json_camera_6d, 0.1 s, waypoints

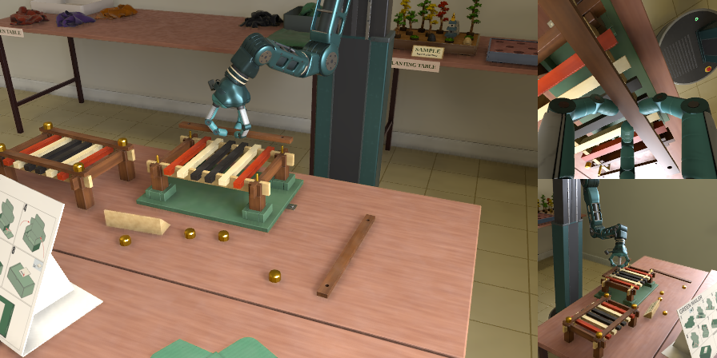R -98 -116 1456, 0 89 46, 99 -6 12, 29, tips 0 -22 135, 22 13 135, -19 11 134. Base. Camera 1466, 0 -88 -47
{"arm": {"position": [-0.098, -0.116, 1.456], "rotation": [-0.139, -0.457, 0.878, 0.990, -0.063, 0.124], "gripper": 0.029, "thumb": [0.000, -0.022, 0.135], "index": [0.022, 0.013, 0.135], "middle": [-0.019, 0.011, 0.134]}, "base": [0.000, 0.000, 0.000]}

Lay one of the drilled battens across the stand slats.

{"arm": {"position": [-0.097, -0.111, 1.459], "rotation": [-0.139, -0.457, 0.878, 0.990, -0.063, 0.124], "gripper": 0.015, "thumb": [0.000, -0.019, 0.133], "index": [0.013, 0.008, 0.130], "middle": [-0.013, 0.008, 0.131]}, "base": [0.000, 0.000, 0.001]}
